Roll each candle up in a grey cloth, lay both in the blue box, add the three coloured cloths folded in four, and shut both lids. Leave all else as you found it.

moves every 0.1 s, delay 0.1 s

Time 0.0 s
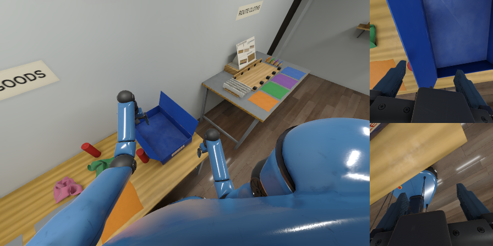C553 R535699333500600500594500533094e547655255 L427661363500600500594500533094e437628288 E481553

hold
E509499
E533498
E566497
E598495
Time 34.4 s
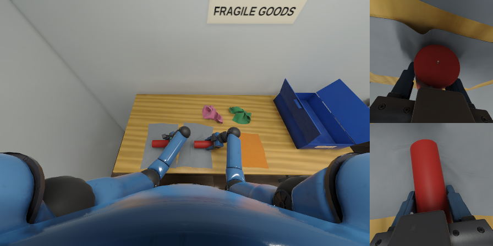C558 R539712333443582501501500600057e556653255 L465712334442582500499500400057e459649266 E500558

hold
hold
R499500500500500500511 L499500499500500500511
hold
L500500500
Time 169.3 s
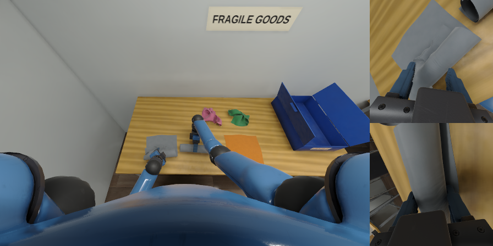C558 R518720328496583444506556582055e541639291 L459706315495581558559549436060e432645208 E500558

L500497502503487491500
L500498502503486491500
L500499502503487491500
L500500502503487491500
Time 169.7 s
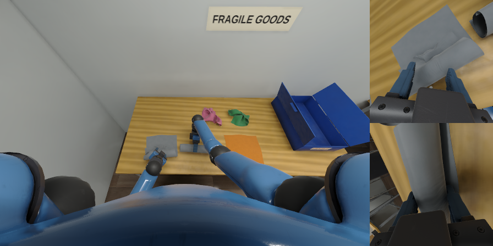C558 R518720328496583444506556582055e541639291 L458705316494579561577542452060e431645208 E500558

L500500501502487490500
L500500500502487489500
L500501500503487490500
L500502501503488490500
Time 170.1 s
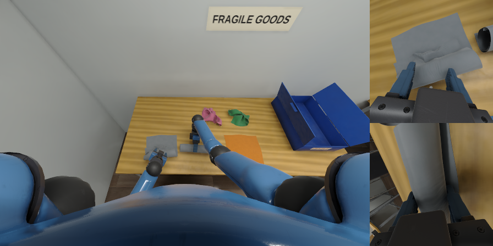C558 R518720328496583444506556582055e541639291 L458705317494578562590531470060e431645208 E500558

L500501501503488490500
L500501500503487489500
L500501500502487489500
L500501501502488490500
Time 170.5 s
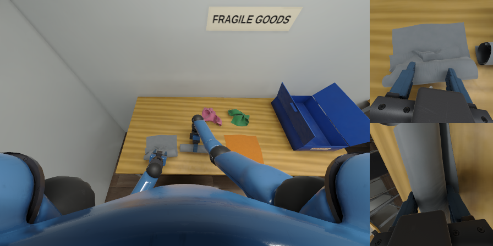C558 R518720328496583444506556582055e541639291 L458705317494576565598517490060e430645207 E500558

L500503501503489491500
L501505500502490492500
L500507500501493495500
L500508500501497497500
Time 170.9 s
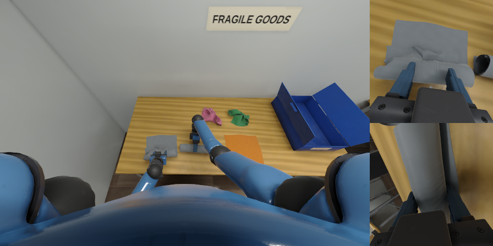C558 R518720328496583444506556582055e541639291 L458707317493575566600503507060e430645207 E500558

L500506500
L500502500
hold
hold
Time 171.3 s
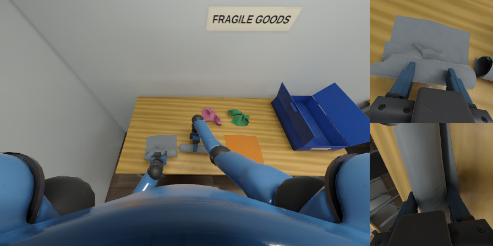C558 R518720328496583444506556582055e541639291 L458709317493574567599500510060e430645208 E500558

L501501500
L501503500
L500503500
L500502500499500501500
hold
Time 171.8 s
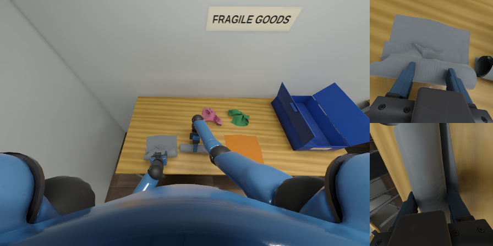C558 R518720328496583444506556582055e541639291 L458710317493574567599500510060e430645208 E500558

L500501500500500500500
hold
L500500500
hold
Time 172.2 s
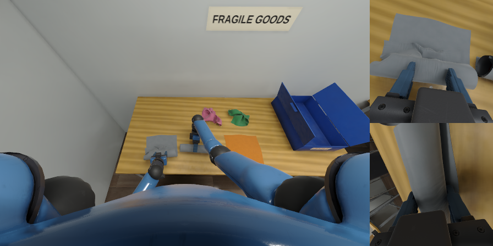C558 R518720328496583444506556582055e541639291 L458710317493574566599500510060e430645208 E500558

L500501500
L500503500
L500503500
L501503500
L501504500
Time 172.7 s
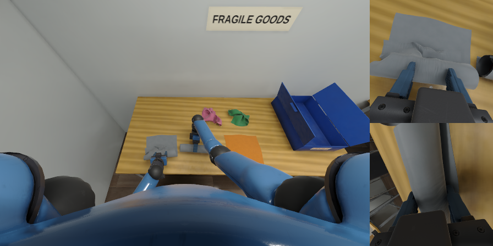C558 R518720328496583444506556582055e541639291 L458711317493574566599500510060e430645208 E500558

L500504501
hold
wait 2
L500503501
hold
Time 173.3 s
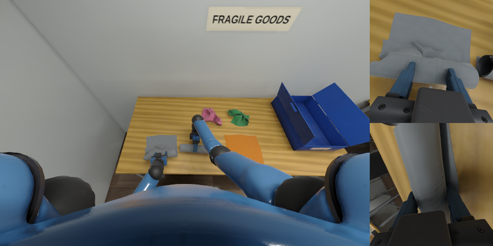C558 R518720328496583444506556582055e540639291 L458711317493574567600500510060e430645209 E500558

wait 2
L499502503500500500500
L499502506501500500500
L499502508503500500500
L499502508503500501500
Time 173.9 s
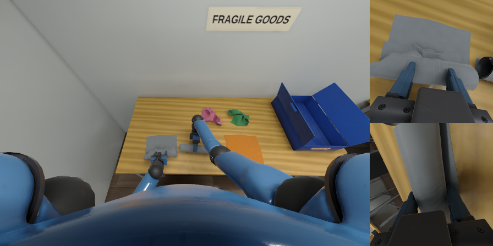C558 R518720328496583444506556582055e540639291 L458711318493573568600500510060e430645209 E500558

L499503509503500501500
L499503510503500500500
L499503509502500500500
L499503509502500500500
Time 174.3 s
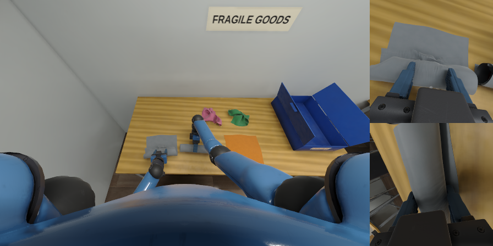C558 R518720329496583444506556582055e541639291 L458710322493569572600500510060e431646210 E500558

L499504509503500500500
L499504509503499501500
L499504508502500501500
L499504508502500500500
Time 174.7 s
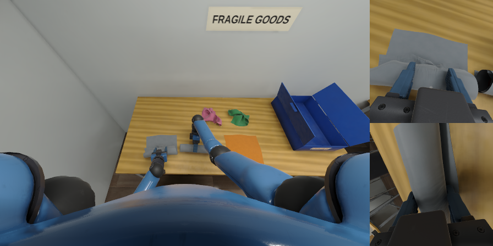C558 R518720328496583444506556582055e540639291 L458710326492565575599501510060e432647211 E500558

L499504508502500500500
L499504508502500500500
L499504508502500500500
L499504508503500501500
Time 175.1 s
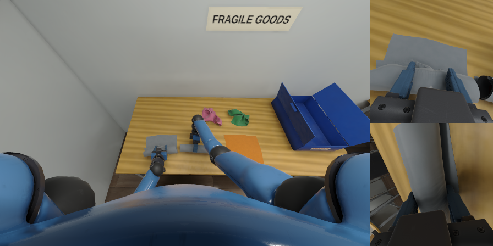C558 R518720328496583444506556582055e541639291 L457710329492562578599500510060e434647213 E500558

L499504507503500501500
L499504507502500500500
L499504508501500500500
L499504508
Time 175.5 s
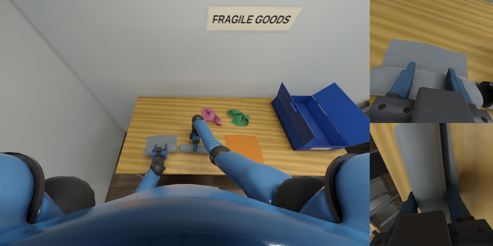C558 R518720328496583444506556582055e541639291 L457710332492558581600500510060e435648214 E500558

L499504508
L499504508
L499504508
L499504508500500501500
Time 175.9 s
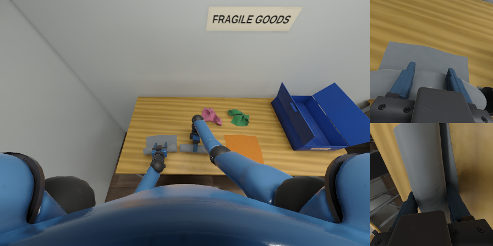C558 R518720328496583444506556582055e541639291 L457711336492558581600500510060e437649217 E500558

L499504508
L499505508
L499505509
L499504508
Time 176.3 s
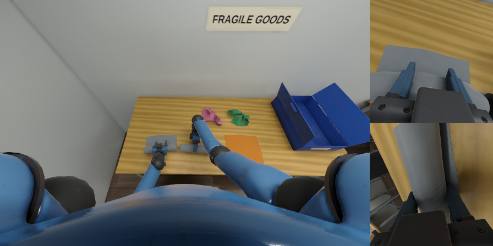C558 R518720328496583444506556582055e541639291 L456712339492557582600500510060e439650220 E500558

L499504508
L499504508
L498504508
L498504508
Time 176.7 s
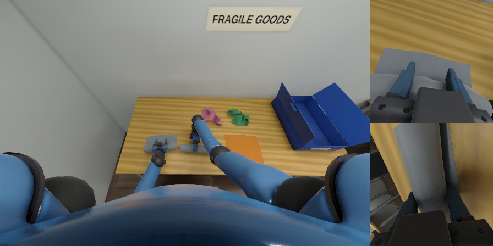C558 R518720328496583444506556582055e541639291 L456713343492557582600500510060e440651223 E500558

L499505508
L499504508
L499504508
L499504508
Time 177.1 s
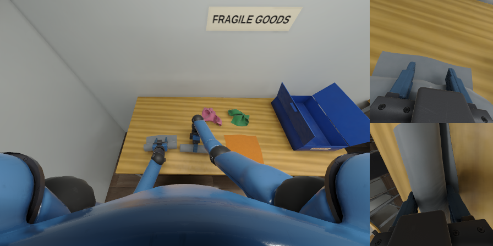C558 R518720328496583444506556582055e541639291 L456714347492557582600500510060e442652226 E500558

L499504508
L499504508
L499504509
L499504509
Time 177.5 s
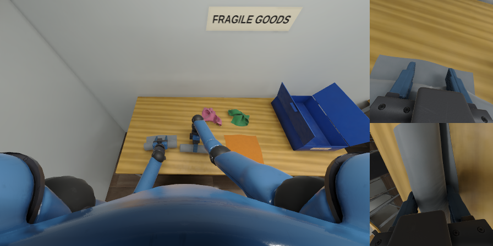C558 R518720328496583444506556582055e541639291 L455715350492557581600500510060e443652230 E500558

L499504508
L499504508
L499504508
L499504508
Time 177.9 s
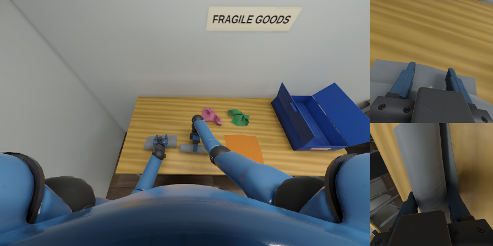C558 R518720328496583444506556582055e541639291 L455717354492558581600500510060e444653233 E500558

L499504508
L499503508
L499503506
hold
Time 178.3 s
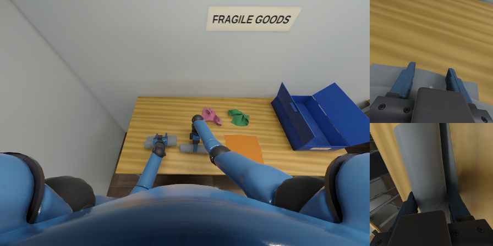C558 R518720328496583444506556582055e541639291 L454718357492558581600500510060e445653237 E500558

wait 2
L500500500
L500500501
hold
L499499501
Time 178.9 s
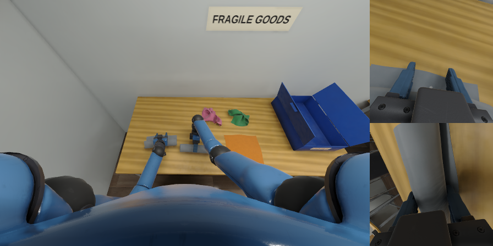C558 R518720328496583444506556582055e541639291 L454718358492558581599500510060e445653238 E500558

hold
L500499501
L500498502
L500497503
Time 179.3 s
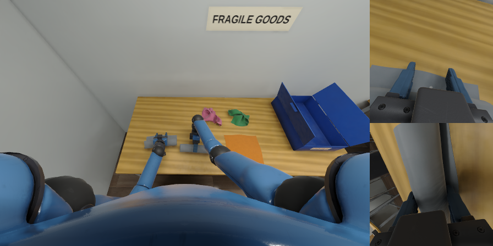C558 R518720328496582444506557582055e541639291 L454718358492558581600501510060e445653238 E500558

L500496503
L500496503
L500495504
L500494504
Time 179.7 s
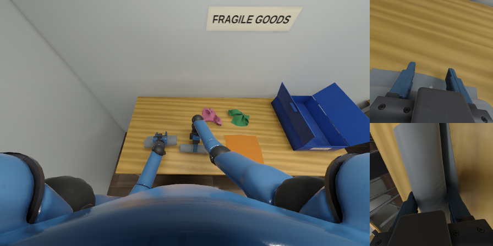C558 R518720328496582444506557582055e541639291 L454716359492558581600501510060e445653238 E500558

L500496503
hold
hold
hold
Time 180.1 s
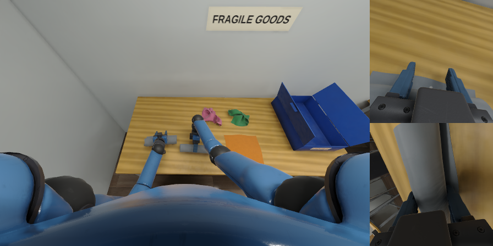C558 R518720328496582444506557582055e541639291 L454715360492558581600501510060e445653239 E500558

L500495500
L500489500
L500484500
L500481500500500500524
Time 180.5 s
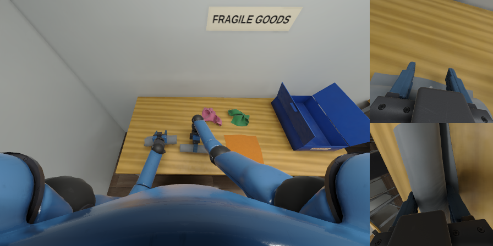C558 R518720328496582444506557582055e541639291 L454711360492558581600501510060e445653238 E500558

L500482499499502502500
L501485498498504504500
L501491496496506507500
L501497494494509510500
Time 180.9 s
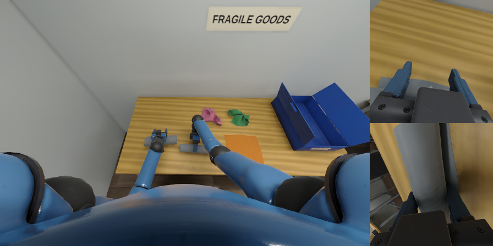C558 R518720328496582444506557582055e541639291 L454704359492559580600505506080e445653235 E500558

L501499493494511511500
L501500493494511511500
L501499493494510511500
L501499493494510511500
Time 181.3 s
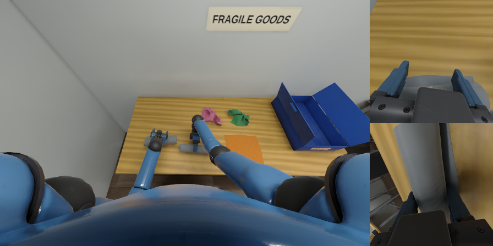C558 R518720328496582444506557582055e541639291 L455704356494565575597521489084e445653234 E500558

L501499493494511511500
L500500493494511511500
L500499493494510510500
L500499493494510511500
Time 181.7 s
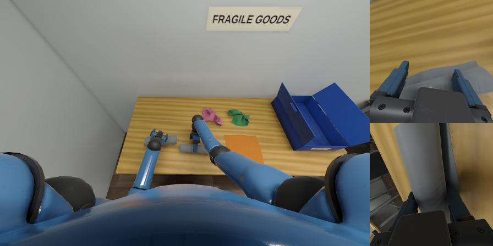C558 R518720328496582444506557582055e541639291 L455703353495571570589535471084e444653233 E500558

L501499493494511511500
L501500493494511511500
L501501493495511510500
L501501493495512510500
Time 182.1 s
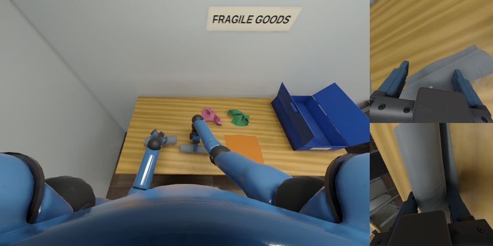C558 R518720328496582444506557582055e541639291 L455703349494576564576545454084e444653233 E500558

L501501493495513509500
L501502493496513509500
L500503492496513509500
L501502493496513509500
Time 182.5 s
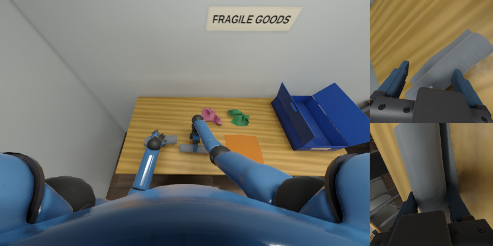C558 R518720328496582444506557582055e541639291 L455704346495580560558551437084e444653233 E500558

L501501493496513509500
L501502493496513509500
L501502493496513509500
L501502493496513509500
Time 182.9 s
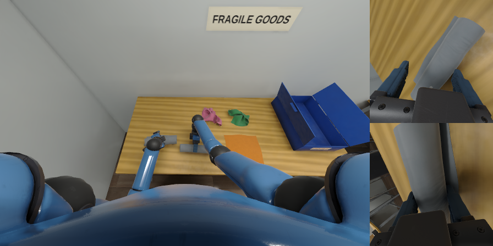C558 R518720328496582444506557582055e541639291 L456705343495583556537554424084e444653231 E500558

L500502493496513509500
L500502493496512508500
L501501495497510507500
L501501496498507505500
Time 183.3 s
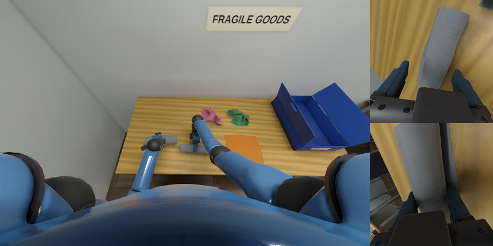C558 R518720328496582444506557582055e541639291 L456705340495585552515552416084e444653231 E500558

hold
hold
L500500501500500500500
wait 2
L500503502
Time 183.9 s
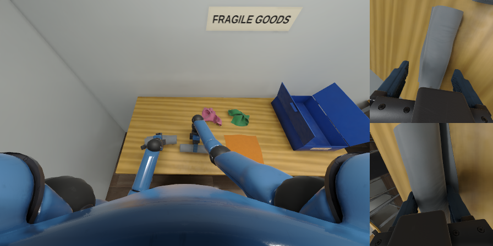C558 R518720328496582444506557582055e541639291 L456706339495586551509552415084e444653231 E500558

L499507504
L499511507
L499514508
L499515509
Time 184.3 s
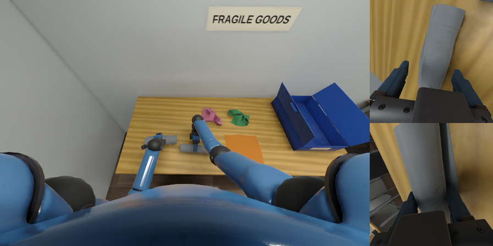C558 R518720328496583444506556582055e541639291 L456708341495586551509552415084e444653232 E500558

L499515509499501500500
L500514509
L500514508
L500511507
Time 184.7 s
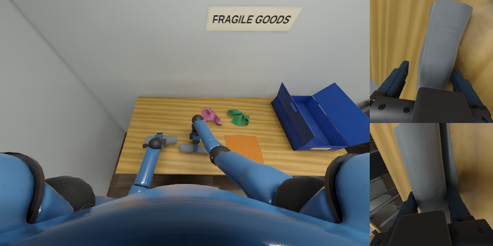C558 R518720328496582444506557582055e541639291 L455715345495586551508551414084e445653237 E500558

L499508505
hold
L500501500
hold
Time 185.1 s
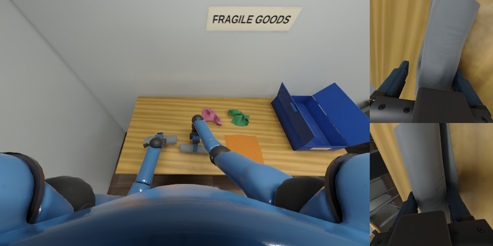C558 R518720328496582444506557582055e541639291 L455719347495586551508551414084e445653239 E500558

hold
L501501499500500500490
L501502498501499501480
L501502497
L501502497500500500500
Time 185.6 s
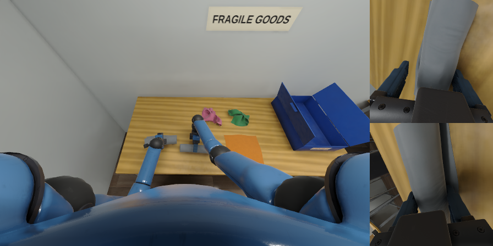C558 R518720328496582444506557582055e541639291 L455719346494586551509552415084e445653239 E500558

hold
L500501500
L500501500500500500484
L500500500
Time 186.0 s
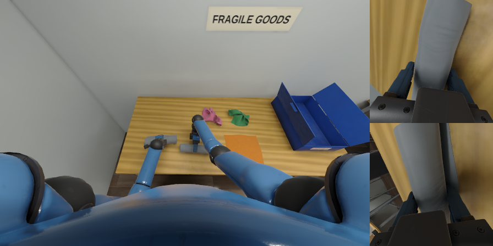C558 R518720328496582444506557582055e541639291 L455720345494586551509552415064e445653238 E500558

hold
hold
L500500499498500500500
L501499497492500499500
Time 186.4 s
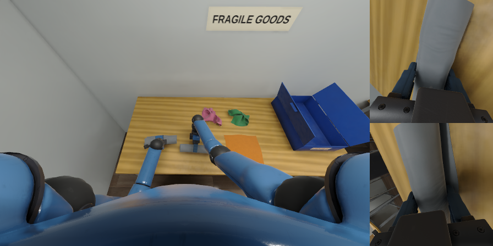C558 R518720328496582444506557582055e541639291 L455720345494586551509552415056e445653238 E500558

L501498496485500498500
L501498496482500498500
L500498495481500498500
L501499495481500498500
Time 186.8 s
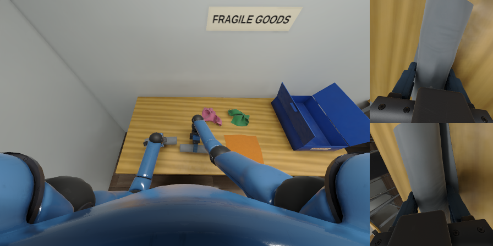C558 R518720328496582444506557582055e541639291 L456719343497595531510531406056e446653245 E500558

L501499495482500499500
L501499495482500499500
L501499494482500498500
L501498495482500498500
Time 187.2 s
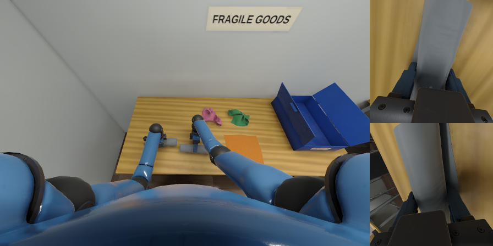C558 R518720328496582444506557582055e541639291 L456720341499600504510504401056e448652258 E500558

L500498495481500498500
L500499494481500498500
L501499494482500498500
L501498495482500498500
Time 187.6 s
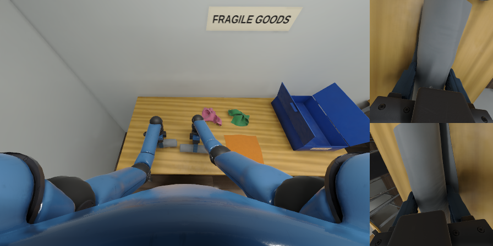C558 R518720328496582444506557582055e541639291 L456720338502597475510475404056e448648272 E500558

L501499495482500499500
L501500495482500499500
L501501495483500498500
L500500497489500499500
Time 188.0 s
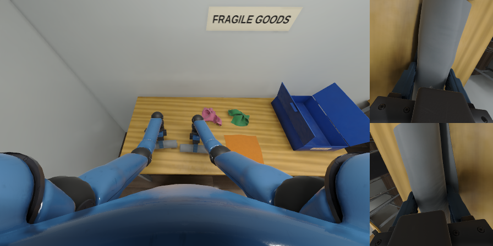C558 R518720328496582444506557582055e541639291 L456720336505586450509450414056e449641289 E500558

hold
hold
hold
hold
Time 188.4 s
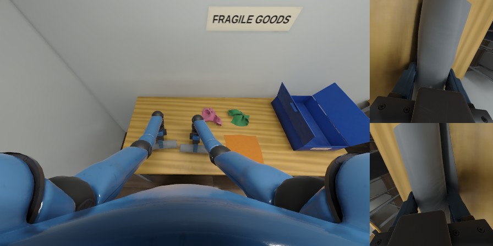C558 R518720328496582444506557582055e541639291 L456719335505583445509444417056e449636296 E500558

hold
R500500500500500500500
hold
hold
hold
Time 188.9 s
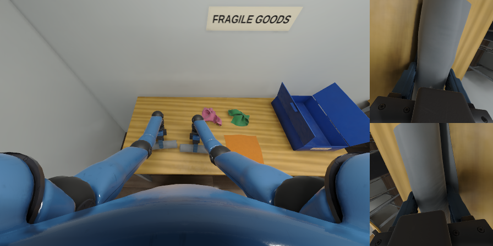C558 R518720328496582443506557582055e540639290 L456719335505583444509444417056e449636296 E500558

R500500500500500500510 L500500499500500499510
R500500500500500500507 L500500499500500499506
L500501500500500500500
hold
hold
